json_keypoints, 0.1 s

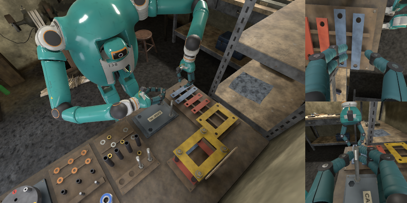R 425 60 145, 1 98 -19, 100 -1 0, 6, tips 0 -12 146, 12 11 146, -12 12 147. L 413 239 79, 4 -14 -99, -100 0 -4, 36, tips 0 27 146, 12 -26 147, -12 -26 147. Base. Camera 794 -251 705, -49 34 -80, 62 79 -5
{"right": {"points": [424.0, -58.3, 167.8, 411.7, 59.6, 144.9, 437.9, 59.4, 144.8], "thumb": [0.0, -11.7, 145.6], "index": [11.5, 11.3, 146.3], "middle": [-11.5, 11.8, 147.0]}, "left": {"points": [408.0, 256.4, 197.5, 385.3, 239.2, 77.6, 440.9, 239.4, 80.0], "thumb": [0.0, 27.0, 145.6], "index": [11.5, -25.8, 146.6], "middle": [-11.5, -25.8, 146.6]}, "base": [0.0, 0.0, 0.000]}

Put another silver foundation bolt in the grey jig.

{"right": {"points": [424.0, -58.2, 158.0, 414.8, 59.6, 134.9, 434.8, 59.4, 134.8], "thumb": [0.0, -1.2, 141.7], "index": [11.5, 4.5, 143.6], "middle": [-11.5, 3.2, 143.9]}, "left": {"points": [407.9, 256.5, 197.4, 385.3, 239.2, 77.6, 440.9, 239.4, 79.9], "thumb": [0.0, 26.7, 144.7], "index": [11.5, -26.1, 146.9], "middle": [-11.5, -26.1, 146.9]}}
